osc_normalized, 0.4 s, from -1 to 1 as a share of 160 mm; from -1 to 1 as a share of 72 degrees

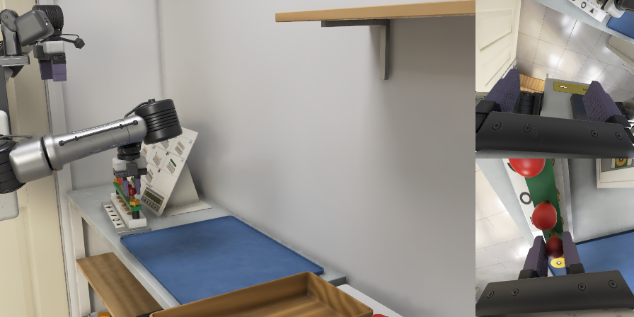R 457 -30 117, 1 1 -100, 96 -27 1, 24. L 310 140 468, 0 0 -100, 0 -100 0, 94. Base. Camera -292 -1592 596, 58 78 -22, 80 -60 -3

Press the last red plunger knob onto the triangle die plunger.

[0.000, -0.003, 0.119, 0.000, 0.000, 0.000, 0.99, 0.000, 0.000, 0.000, 0.000, 0.000, 0.000, -1.00, 0.000, 0.000, 0.000]
